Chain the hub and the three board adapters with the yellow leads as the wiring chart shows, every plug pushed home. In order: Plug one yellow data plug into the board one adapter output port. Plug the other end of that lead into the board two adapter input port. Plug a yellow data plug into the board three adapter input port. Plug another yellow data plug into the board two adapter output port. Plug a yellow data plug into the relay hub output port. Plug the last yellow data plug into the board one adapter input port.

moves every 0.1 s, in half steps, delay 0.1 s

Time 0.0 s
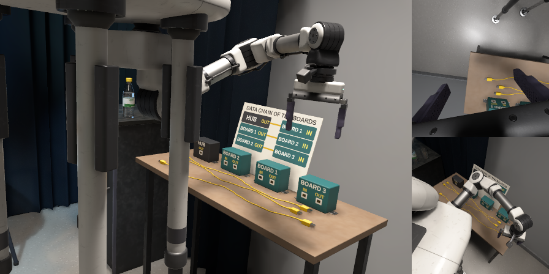C513 R570544465500600499413500549110e535497548

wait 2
R496502495496500501500
R491504486491498505500e499504504
R485506480486498509500e496504508
R478506471480496511500e495506510
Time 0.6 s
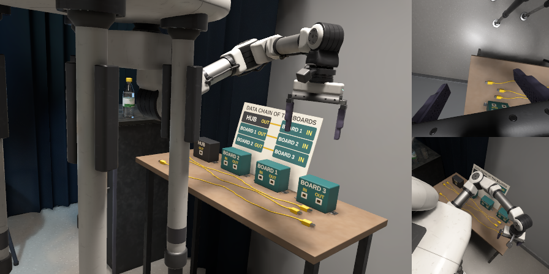C513 R568544462497600493413500549110e535498549

R473506463473494515500e494512515
R470502453468492519500e495514516
R465498446463490523500e494516519
R462488441458488524500e490518522
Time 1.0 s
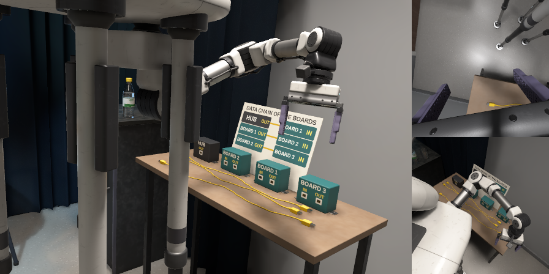C513 R561545452485594471410499543110e534501552

R462476437454482528500e489522525
R466464435450478533500e487524525
R474450435447474536500e486526528
R486436437445466539500e484530528
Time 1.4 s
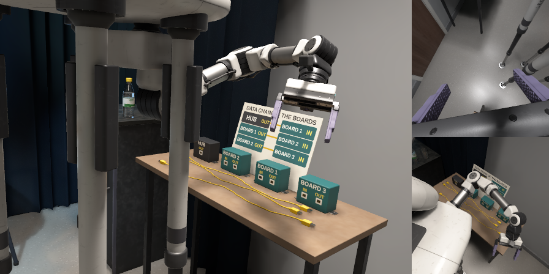C513 R554537438472572436405490530110e531505557

R499424446443462544500e481532532
R517414456442456548500e479534532
R541410470445452552500e479534532
R561414488447448555500e478536530
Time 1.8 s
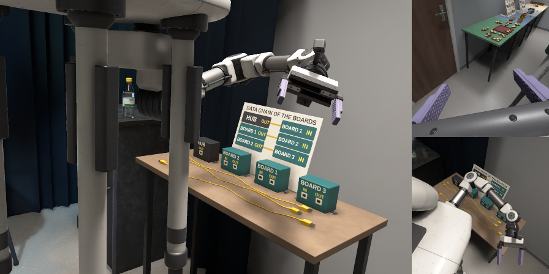C513 R557520429480531407407464508110e527511563

R581424509448442559500e475540532
R596440529453440562500e472536530
R609464549459438566500e471536528
R614492566462436569500e470538529
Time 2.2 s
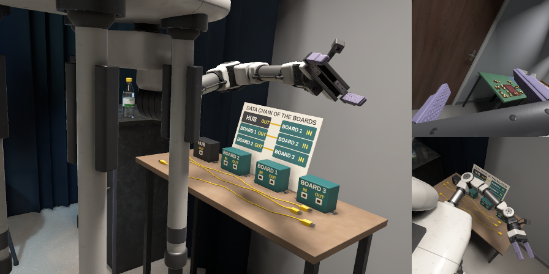C513 R578507434519496402434425491110e521518570

R610520580467436572500
R601550591474438574500
R584578596478442575500e470540523
R563602601483444575500e466540524
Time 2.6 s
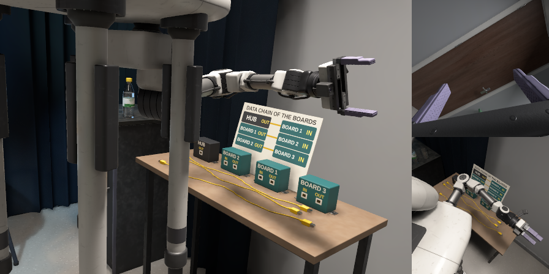C513 R599517453562500422489401491110e514526575

R539620601488446578500e468534519
R514630601492450578500
R491636600495454580500
R470636600497456579500e464534518
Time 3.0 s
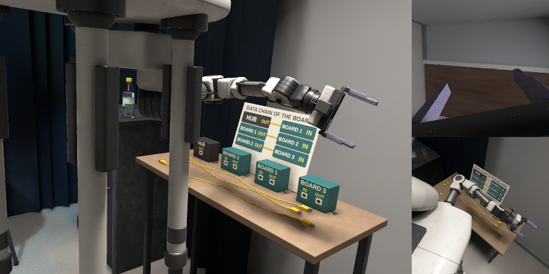C513 R603545475577538448547412505110e506527580

R450630598496456577500e466552518
R435620597495458575500e459522516
R428600593496458571500e458500514
R422580584497460566500e462496512
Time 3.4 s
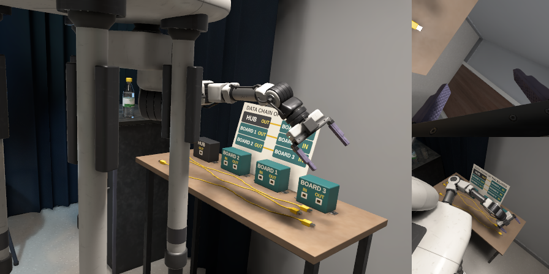C513 R590570496558575468581450529110e496535583

R423566578497462560500
R428550568496466552500
R435536557498470545500
R444526546500474538500
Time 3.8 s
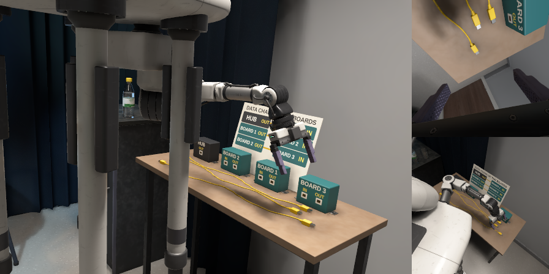C513 R574582511531592477584485552110e488534585

R454518534499480530500
R466512524499484521500
R476508516498490513500
R488504508500496506500
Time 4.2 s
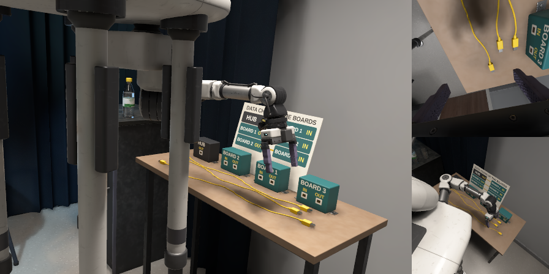C513 R565585517518596479578499563110e484533586

hold
hold
R523510507500500500460
R547522516502500499460
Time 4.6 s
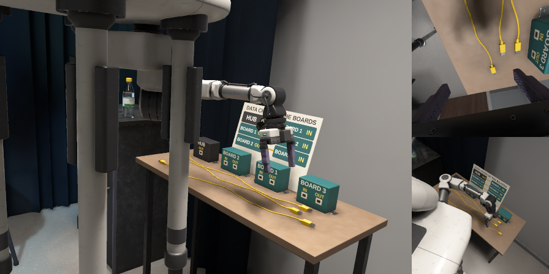C513 R567586518517596480578500563110e485533586

R566532522508500499460
R576538528516500497500
R580542531522498495460
R575546530522498497460e565496481
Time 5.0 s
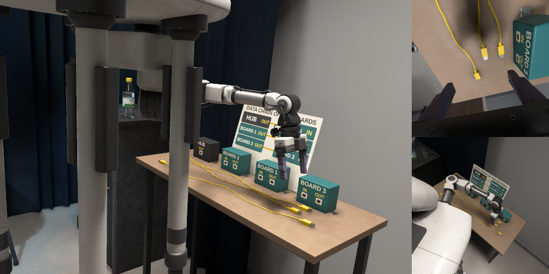C513 R582594524518598489578493563077e498534583

R564558529522498497460e560498478
R553568527522498495462
R534564520517498494500
R517550513511498496500
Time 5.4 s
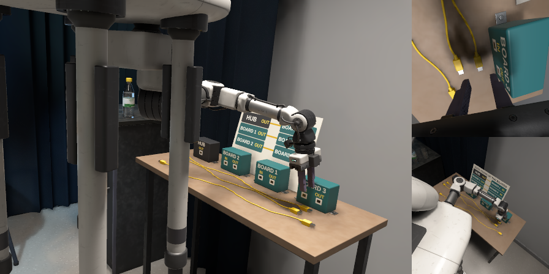C513 R594607529520598504577482562025e508536579

R506528506
hold
hold
hold
R497520503
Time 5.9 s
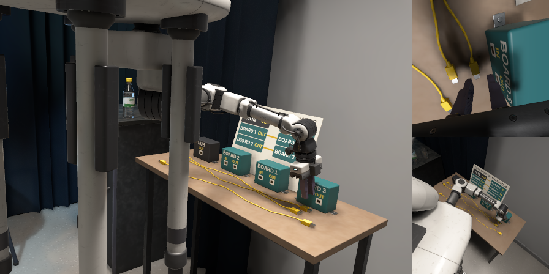C513 R594611530521598506576480562025e509538578

R494540506
R494550506e499522498
R497546505502500499500e501518497
R498536501e503514497
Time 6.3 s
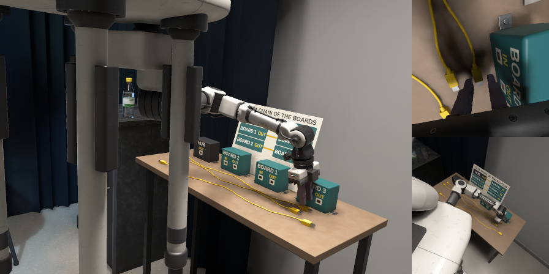C513 R594619531521598507576480562025e509542578

R498524501
hold
R500502500
R500502500500500500475
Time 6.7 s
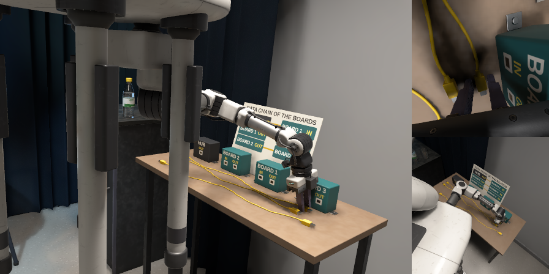C513 R593623531521598507576479562025e509544578

hold
hold
hold
hold
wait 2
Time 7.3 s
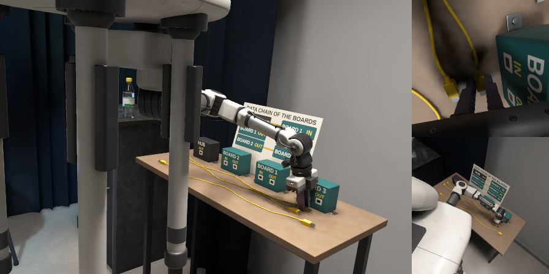C513 R593623531521598507576479562017e509544578

hold
R487478506498494501500
R475456513498484501500
R471454516499474503500
R473464515497466505500
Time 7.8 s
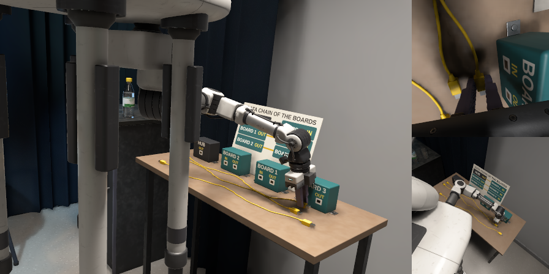C513 R590617533520598508571480568016e505541580

R474472517495462504500e482486508
R471474520495462504500e478484509
R470480523497464503500e474488511
R468484523497462503500
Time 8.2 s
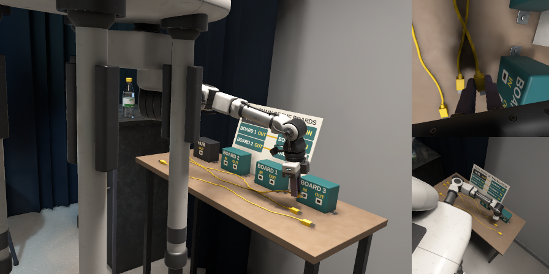C513 R584611537515598510549484585016e500538582

R468490525494462502500
R468494525494462502500
R468498525494462502500
R469500527494464502500
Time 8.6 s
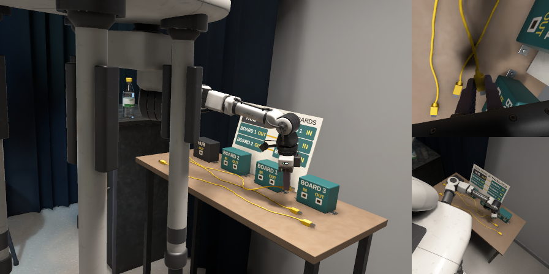C513 R577609542511599510523488597016e492539584

R469500527494464502500e466502507
R467500528496462501500e465498507
R467502528496462501500e464504506
R469502527496462499500e461510504
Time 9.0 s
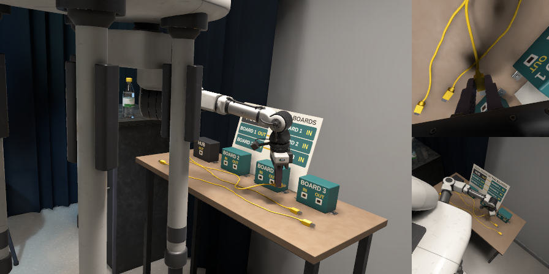C513 R570609548508599509495491599016e484540586

R471502528496462499500e463508504
R471506528496462499500e461510504
R475506532496464499500e461506504
R477508533496464499500
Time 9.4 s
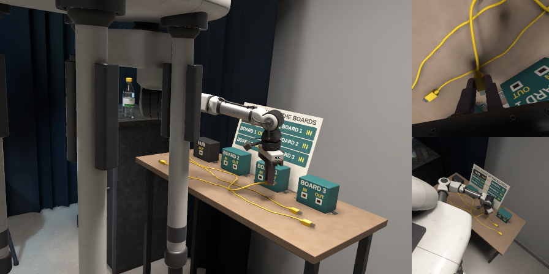C513 R563610555506600508467495594016e476542587

R486512534495462497500
R494516538495464497500
R505524540496472499500
R514528537497480499500
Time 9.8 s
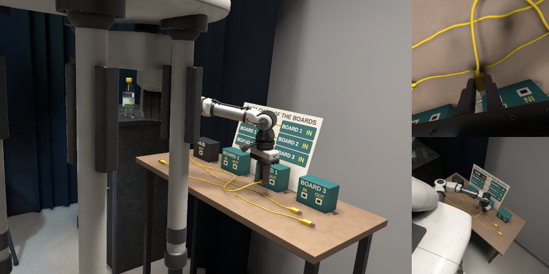C513 R561613563506600506443499582016e471546586

R512518523499490498500
hold
hold
hold
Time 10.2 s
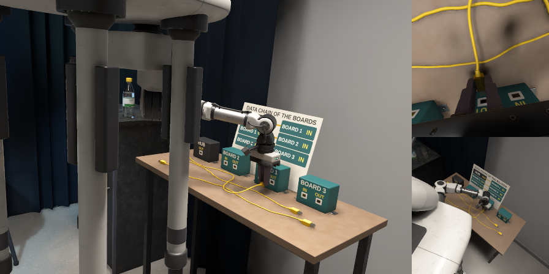C513 R562616567506600505437500578016e471548586

R507500502505500503500
R514498504508500506500
R514498504508500506500e532484500
R512500504506500504500e525484500
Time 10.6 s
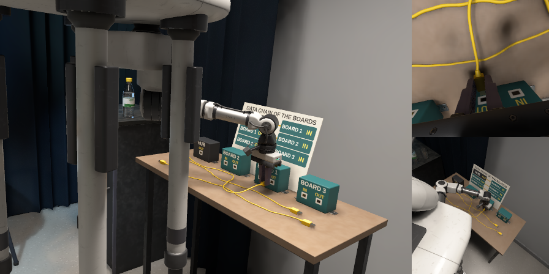C513 R564616567504600509438495578016e476546586

R509500508
R509500508
R511500509
R511500509
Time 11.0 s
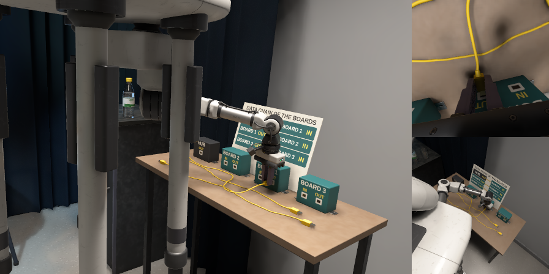C513 R566616569502599511437493578016e479545586

R508500506
R506500504
hold
hold
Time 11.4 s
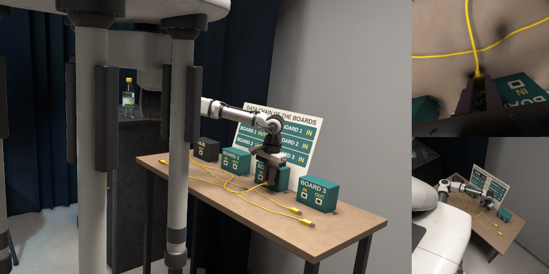C513 R567616570502599511438493578016e479545586

R508500506
R511500509
R514500512
R518500515
hold
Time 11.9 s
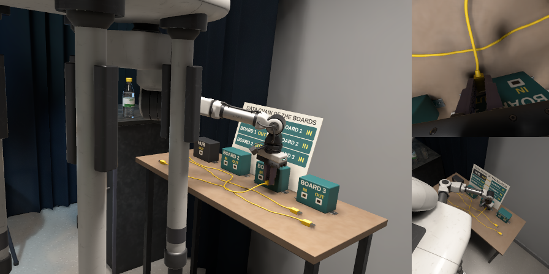C513 R569616571501600510438493578016e481545586

R511500509
hold
hold
R505500503
R499500498
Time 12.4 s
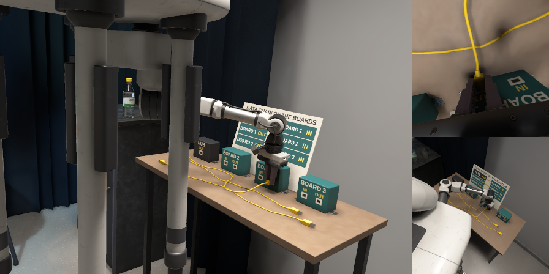C513 R569616571501599510438493578016e481545586

R497500497
hold
hold
R499498498498500501515
hold
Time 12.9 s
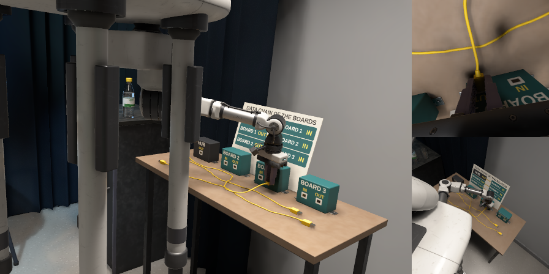C513 R569616571502599511437493578016e480545586

hold
hold
hold
hold
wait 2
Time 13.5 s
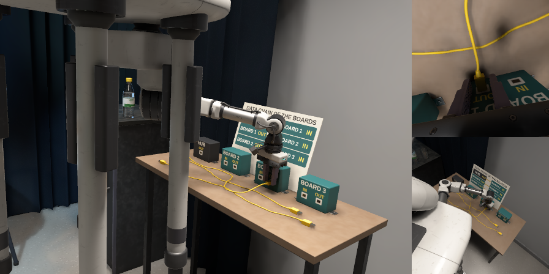C513 R569616570502599510437493578031e480545586

R484474490
R465450484500498500494e470470506
R439458499499490498500e439474505
R416484521497482499500e412490502
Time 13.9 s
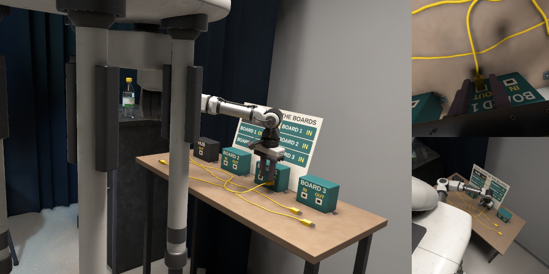C513 R561609569502599511435494576031e472541587

R413500543496474499500e404502496
R420508558496468499500e406504491
R428508568495464497500
R432504575495464497500
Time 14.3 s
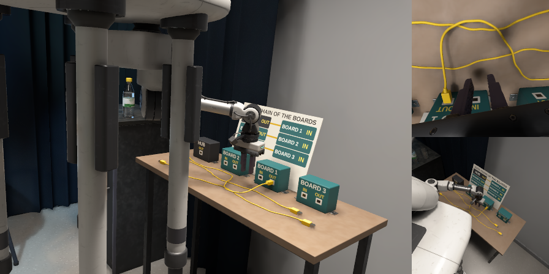C513 R543609581502600508419497559025e452542585

R435500578495464497500
R437500578495464497500e439498482
R438500579497464497500
R436500580497464497500
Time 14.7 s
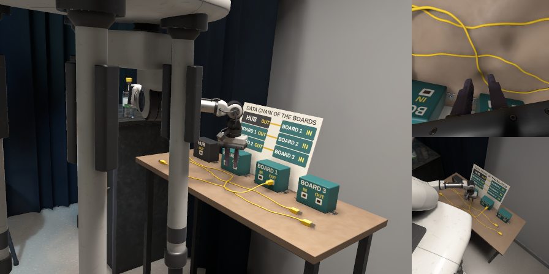C513 R529609598503600505406501535025e438543581

R437500578497464497500
R437500578499464496500e463502483
R436500580499464496500e468494485
R436498580499466496500
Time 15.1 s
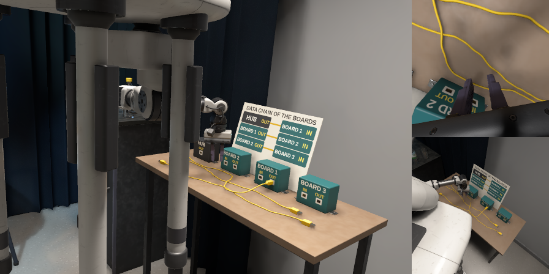C513 R516609615505600504400504508025e430544577

R438498579498466494500
R438500579498464494500
R438500579499464496500e489504493
R436500580501464496500e492498496
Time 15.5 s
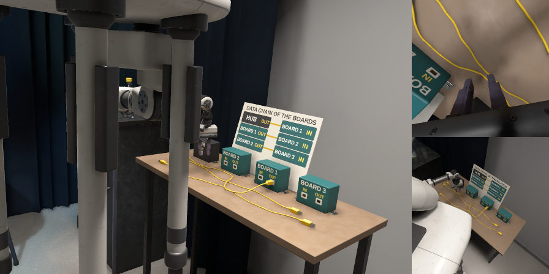C513 R502609633508600503402508481025e426545575

R436500580501464496500e497500499
R438500579501464496500e503500501
R440500581501466496500e510500505
R441502585503466495500e518504509
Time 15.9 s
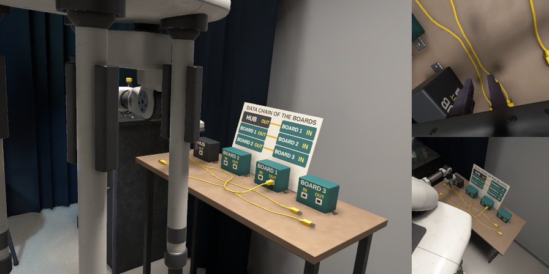C513 R488609650510599506411511456025e427545575

R449504588503468495500e536504520
R459508592501472497500e557502527
R471508585501482497500e571500531
R483508571502490499500
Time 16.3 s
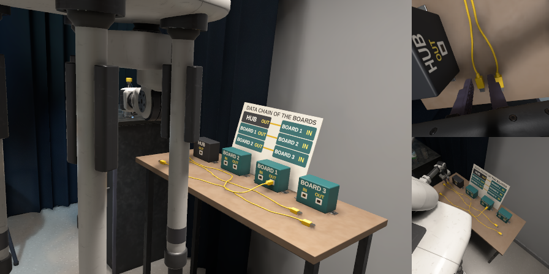C513 R479610669512599508422514439025e438546581

R492506540
hold
hold
hold
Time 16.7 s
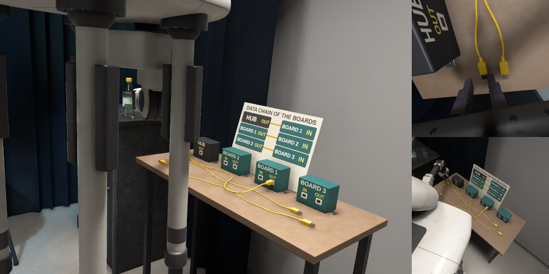C513 R478611674512599509423514438025e444546583

R504518499504500507500
R507538496506498513500
R508550493504498513500
R504548494503498510500
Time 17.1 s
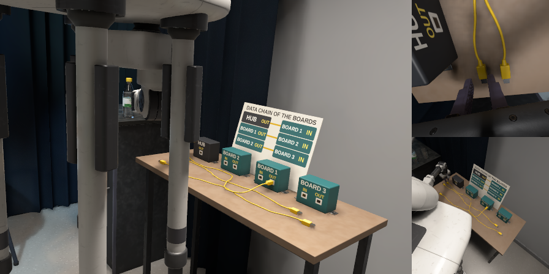C513 R479618673504599512423511437025e444548582

R502540499502500506500
R500526500
R500512500
R502504499
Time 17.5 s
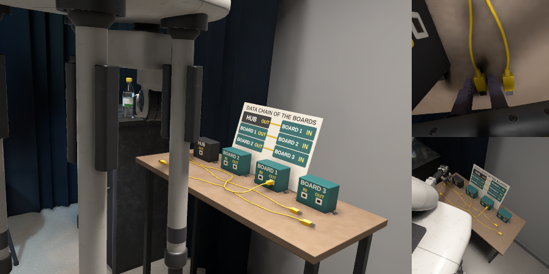C513 R479624673502599513423509437025e446551582

R502502499500500500475
hold
hold
hold
hold
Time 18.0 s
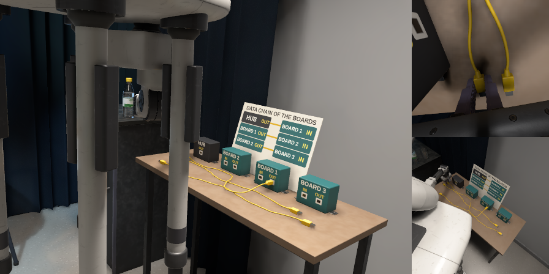C513 R479624673501599512423509437016e446551582

hold
hold
hold
R503476484500504500500e470482493
R508452468500512500500e448470488
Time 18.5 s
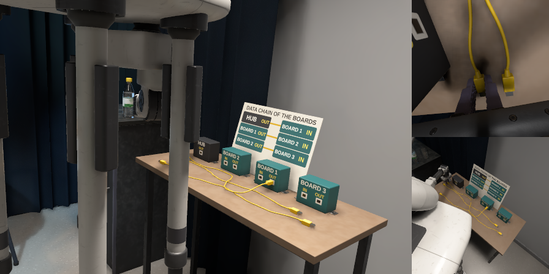C513 R479622672501599512423509437016e444550582

R514444460500524500500
R513454458499530503500
R516466459499534503500
R520476458498536501500
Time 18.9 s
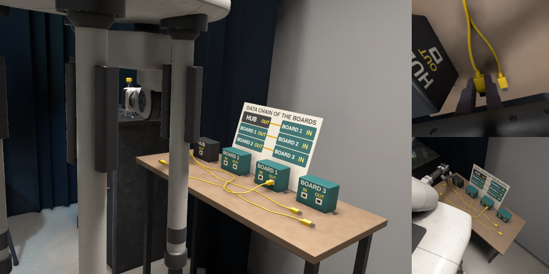C513 R482612663503599512411508455016e434545579

R523484455498536501500
R527490453499536503500e480492492
R527496455499536503500e483488493
R529500455499536503500
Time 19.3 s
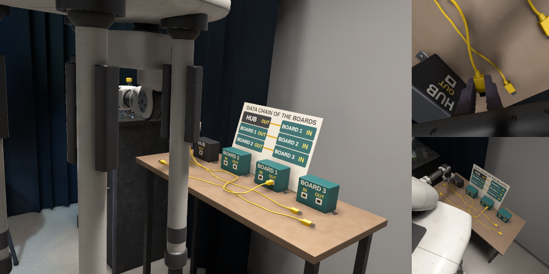C513 R488610653505599510402507481016e429543577

R529500455499536503500
R529500455499536503500
R529502455499534503500
R529502455499534503500
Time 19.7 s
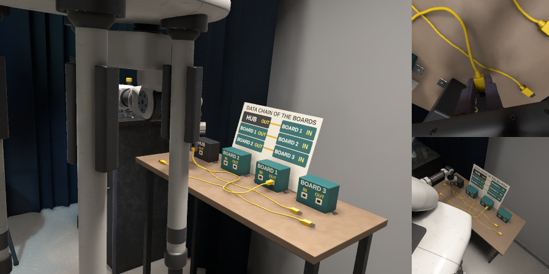C513 R494610643505600509400504508016e426544575

R527502455501536502500
R527502455501536502500e495496497
R529502455501536502500e495492497
R532500456501536502500e497494499
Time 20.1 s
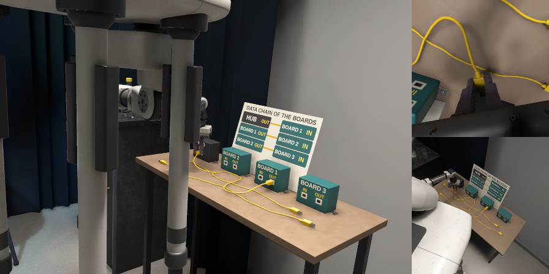C513 R500610633506600508406503535016e425543574

R530500456501534502500e500500500
R529502455499534503500e500498500
R532504456499536503500e506496504
R536506461501536502500
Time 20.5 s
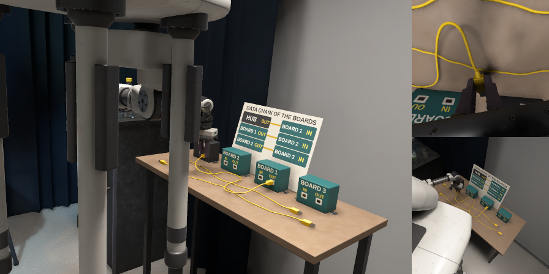C513 R507611624506600506419501559016e425542575

R540512468501534502500
R546518474501534502500
R549526490503526501500
R547530501502514499500
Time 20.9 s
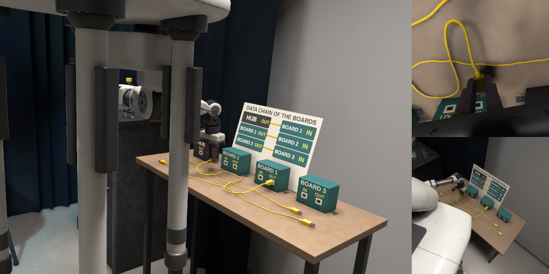C513 R517615618506600506435499576016e431544578

R529520505500506500500
hold
hold
hold
